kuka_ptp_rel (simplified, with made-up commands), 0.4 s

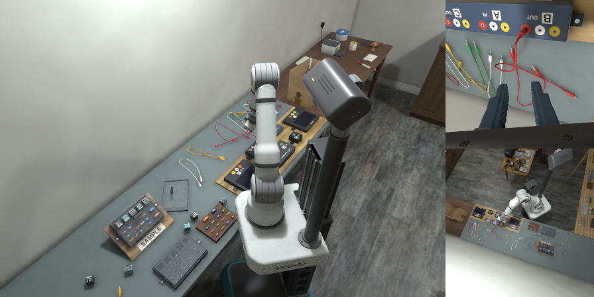R joints 99 28 122 -59 -2 4, -16 -549 208, -4 -51 -86, 68 62 -40, 26. Torso joints 599. Base. Camera 314 731 1279, -9 -73 -68, -99 16 -4

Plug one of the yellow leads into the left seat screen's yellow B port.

PTP_REL {A1 -11.80, A2 0.86, A3 -4.99, A4 8.43, A5 18.68, A6 -9.70}
